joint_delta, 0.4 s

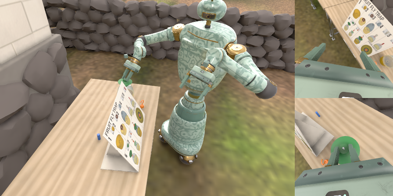R joints 67 48 -66 111 65 -84 -104, 577 -205 985, 64 11 -76, 16 -99 0, 30. L joints 75 63 -48 130 96 -114 -83, 497 289 1140, 68 3 -74, 5 -100 1, 110. Torso joints 338. Base. Camera 1105 699 1631, -50 -61 -62, -80 60 5

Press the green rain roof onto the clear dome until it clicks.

R487491494475482524484496 L501495498493499498498500 B500500500
